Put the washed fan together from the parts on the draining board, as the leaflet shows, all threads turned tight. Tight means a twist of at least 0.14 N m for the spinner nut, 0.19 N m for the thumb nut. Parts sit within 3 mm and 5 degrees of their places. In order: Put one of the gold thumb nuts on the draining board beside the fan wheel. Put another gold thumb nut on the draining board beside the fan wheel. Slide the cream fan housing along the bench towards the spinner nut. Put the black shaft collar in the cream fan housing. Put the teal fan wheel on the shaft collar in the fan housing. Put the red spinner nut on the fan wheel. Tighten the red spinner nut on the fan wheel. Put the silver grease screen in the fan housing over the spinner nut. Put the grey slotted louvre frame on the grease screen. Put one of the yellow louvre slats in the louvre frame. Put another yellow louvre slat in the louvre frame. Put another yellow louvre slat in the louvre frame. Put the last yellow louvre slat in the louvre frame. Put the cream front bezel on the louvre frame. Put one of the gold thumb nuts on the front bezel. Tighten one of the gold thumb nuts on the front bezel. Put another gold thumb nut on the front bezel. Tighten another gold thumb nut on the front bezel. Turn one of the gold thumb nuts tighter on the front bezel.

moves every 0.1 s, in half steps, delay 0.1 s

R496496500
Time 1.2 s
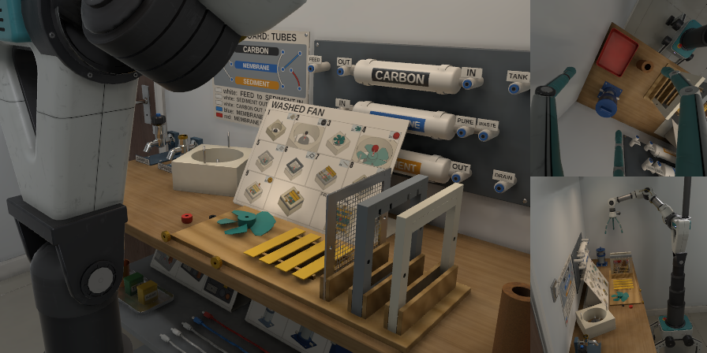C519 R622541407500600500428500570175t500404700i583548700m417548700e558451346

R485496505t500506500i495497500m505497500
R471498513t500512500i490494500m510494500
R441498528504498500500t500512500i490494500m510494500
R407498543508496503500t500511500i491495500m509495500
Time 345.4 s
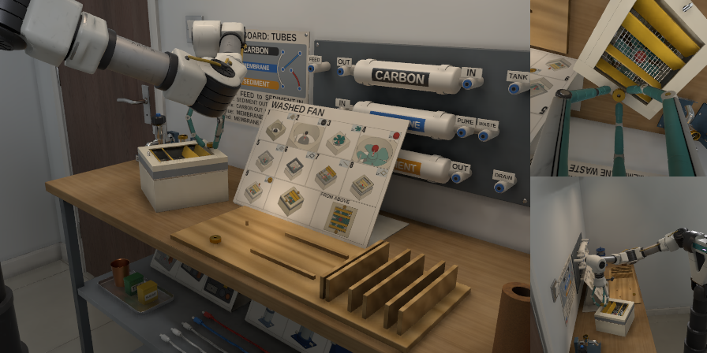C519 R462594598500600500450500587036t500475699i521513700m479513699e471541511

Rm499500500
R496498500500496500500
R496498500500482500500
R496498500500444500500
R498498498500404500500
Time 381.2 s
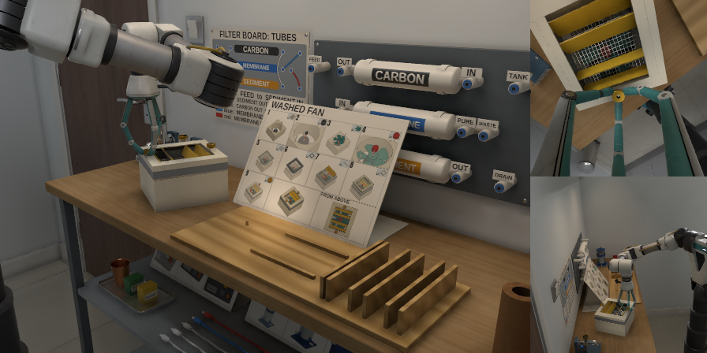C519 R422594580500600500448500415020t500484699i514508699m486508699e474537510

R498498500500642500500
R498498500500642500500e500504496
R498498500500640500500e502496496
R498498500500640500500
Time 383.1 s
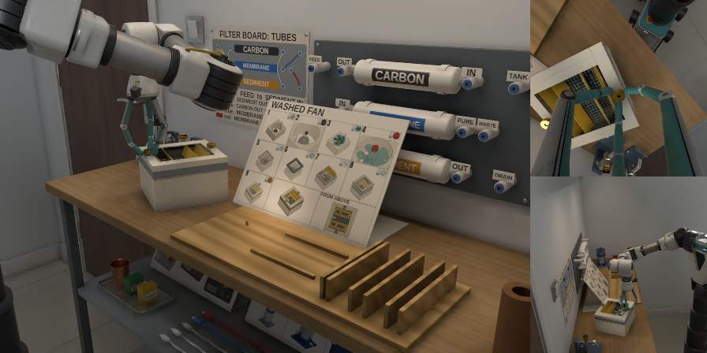C519 R422594580500600500413500550025t500481700i517509699m484509699e473538510

Rt500494500i506503500m494503500
R496498498t500495500i504503500
hold
Rm499501500
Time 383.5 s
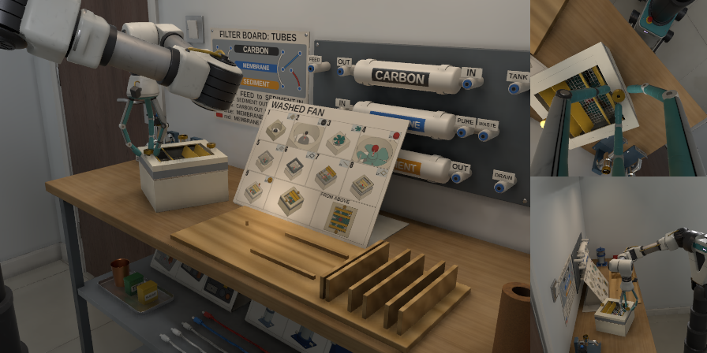C519 R422594580500600500413500550038t500474700i522513699m478512699e473538510

R496496500500494500500
R498494500500482500500
R498494500500444500500
R498496500500404500500
R496498498500376500500
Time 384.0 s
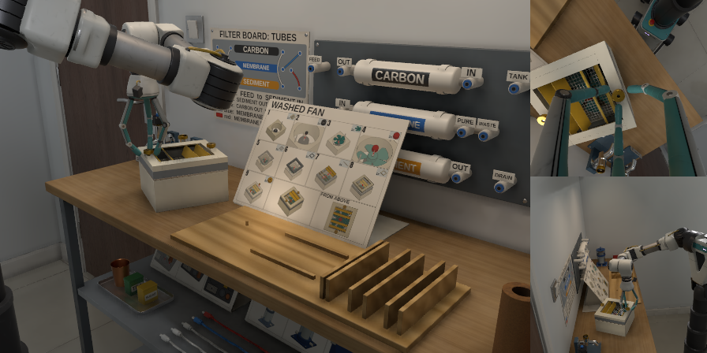C519 R422594580500600500408500540039t500474700i522513699m478513699e473537510

R496498498500364500500
R496498498500360500500
R498496500502358500500
R498498498500358500500
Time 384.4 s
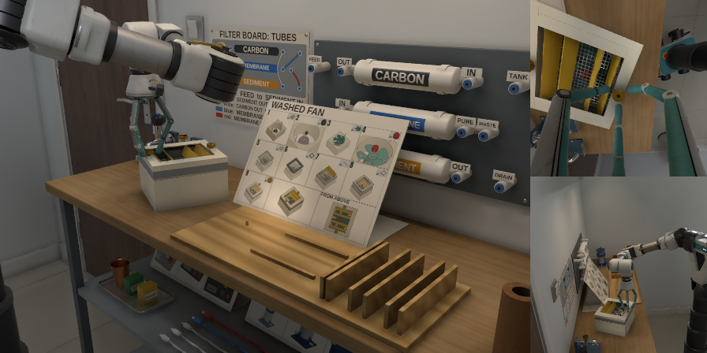C519 R422593580500600500406500467039t500474700i522513699m478513699e475534511

R498496500500358500500
R496498500500358500500
R498498500500358500500
R496498500502358500500
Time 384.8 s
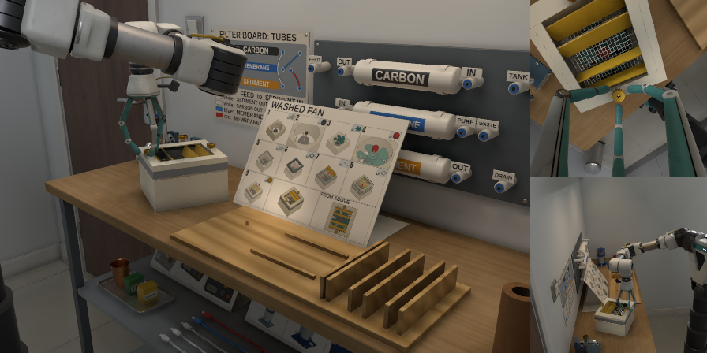C519 R422593580500600500460500408039t500474700i522513699m478513699e476530511

R498498498502358500500
R498498498502358500500
R498498498500358500500
R496498500500358500500
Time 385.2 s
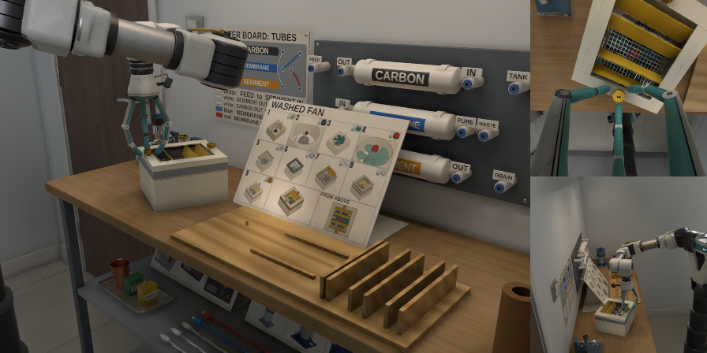C519 R422594580500600500540500408039t500474700i522513699m478513699e477527511

R496496500500358500500
R496498500500358500500
R498498498500358500500
R498498498500358500500
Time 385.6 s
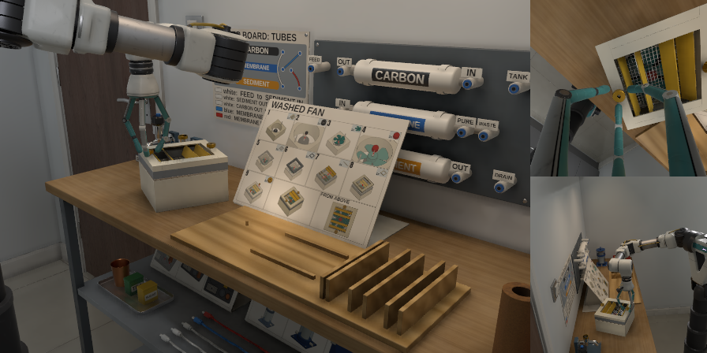C519 R422594580500600500595500468039t500474700i522513699m478513699e477525511

R498496500502358500500
R496498500500358500500
R496498500500358500500
R496498500500358500500e506480499
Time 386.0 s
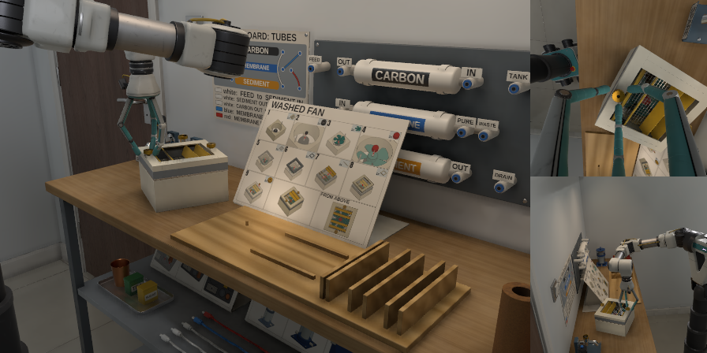C519 R422594580500600500592500538039t500474700i522513699m478513699e478522512

R498498498500358500500
R498498498500358500500
R498496498500366500500
R496498500500404500500
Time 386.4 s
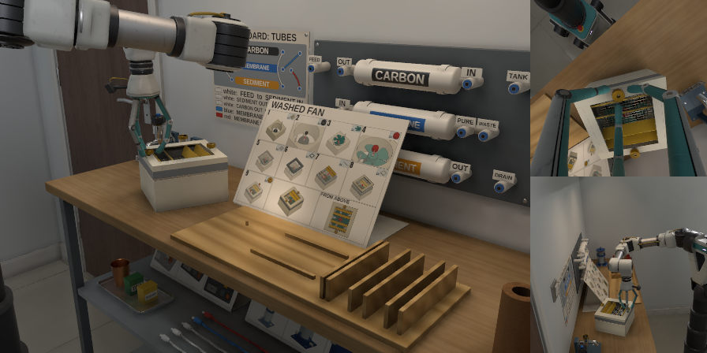C519 R422594580500600500525500597039t500474700i522513699m478513699e478519512

R498498500500448500500
R496498500500480500500
hold
hold
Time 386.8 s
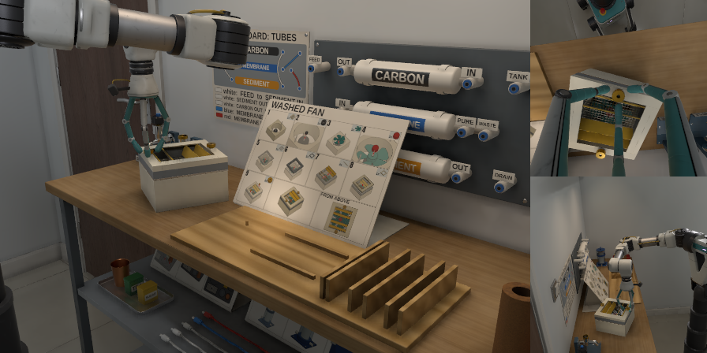C519 R422594580500600500483500599039t500474700i522513699m478513699e478518512

hold
Rt500505500i496497500m504498500
R498498498
Rt500505500i496497500m504498500
Rt500505500i496498500m504498500
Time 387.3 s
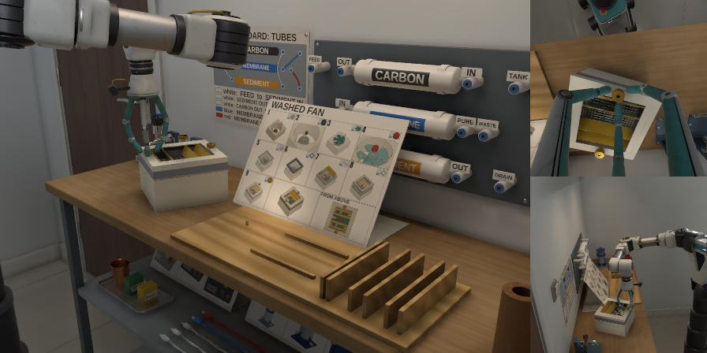C519 R422593580500600500483500598034t500477700i520512699m480512699e478518512

Rt500505500i496498500m504498500
Rt500505500i496498500m504498500
Rt500501500i496498500m504498500
Rt500503499i497498499m502498499
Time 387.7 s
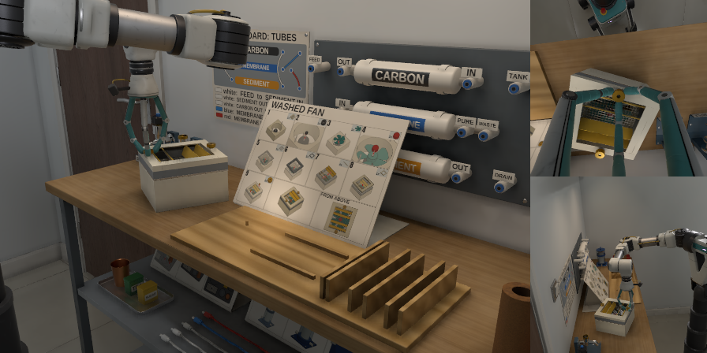C519 R422593580500600500483500598022t500483700i515509700m485509700e478518512

Rt500508497i492495497m507495497
Rt500512496i487492495m512492495
R496498500500524500500t500512496i486492495m513492495
R496498500500568500500
R496496500500610500500i487492495
R498496500500632500500
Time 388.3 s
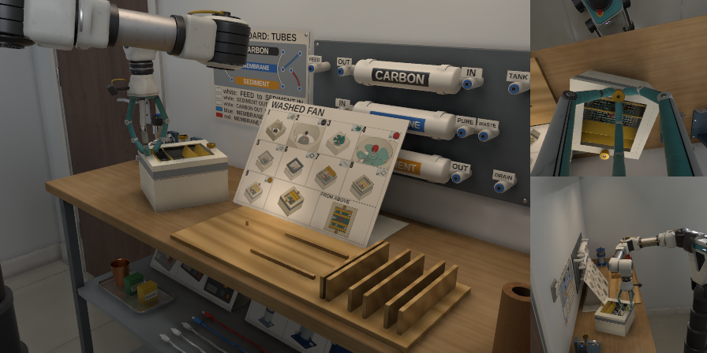C519 R422594580500600500496500600020t500484699i514508699m486509699e478519512

R498496500500640500500
R496498500500644500500
R496498500500644500500
R496496500500644498500
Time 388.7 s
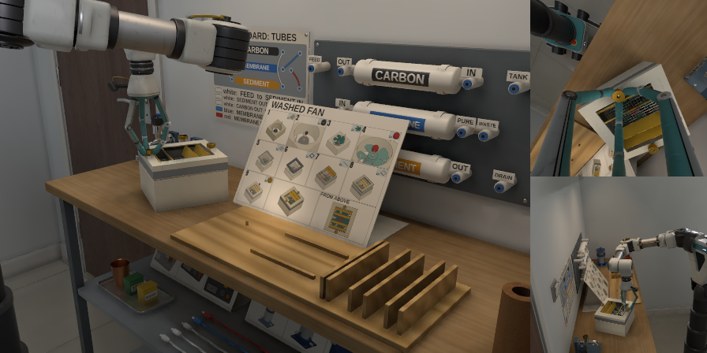C519 R422594580499600500568500574020t500484699i514508699m486509699e478521512

R496496500500644498500
R496496500500644500500
R498496500500644500500m512490496
R498496498500644500500
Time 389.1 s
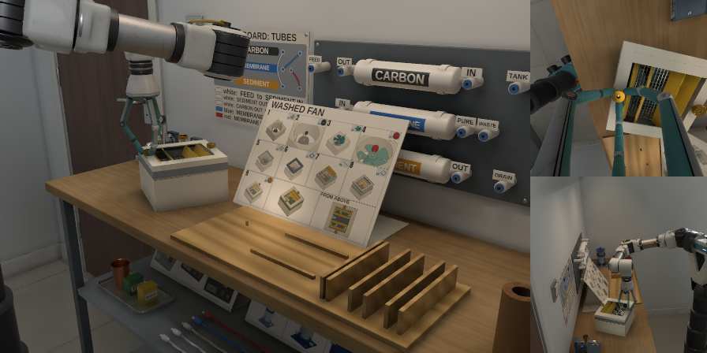C519 R422594580500600500600500499020t500484699i514509699m486510699e477524512

R496496500500644500500e501508494
R496496500500644500500
R496496500500644500500
R496498500500644500500
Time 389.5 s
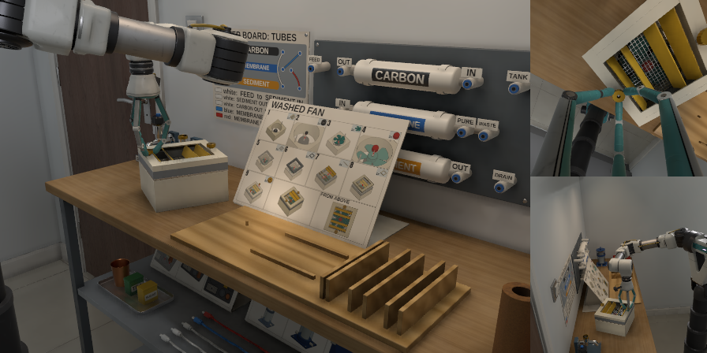C519 R422594580500600500567500425020t500484699i514509699m486509699e477526511

R496496500500644500500
R496496500500642500500
R496496500500642500500
R496496500500644500500
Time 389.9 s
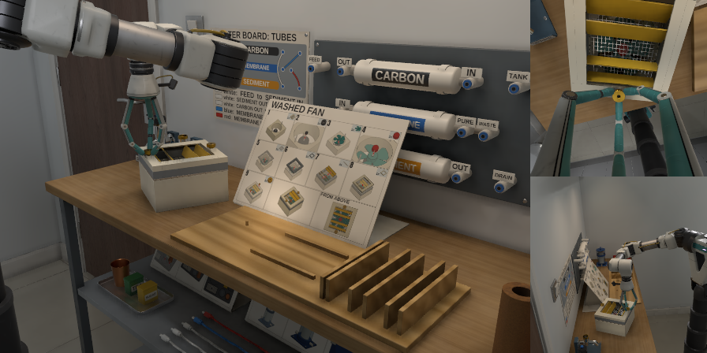C519 R422594580499600500490500401020t500484699i514509699m486509699e476529511

R496496500498644500500
R496496500498644500500
R496496500500644500500
R496496500500644498500
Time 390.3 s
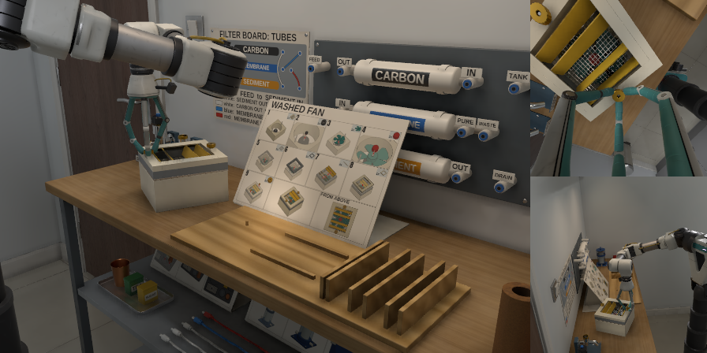C519 R422594580499600500420499441020t500484699i514508699m486509699e475532511

R496496500500644500500
R496496500500644500500t500510497i487491495m510490495
R498496500500618500500
R496496500500574500500
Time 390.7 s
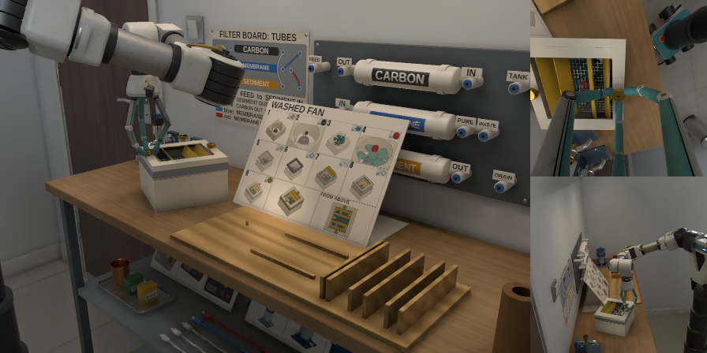C519 R422594580500600500402499520020t500484699i514508699m486509699e474536510

hold
hold
R498496498i486493494
hold
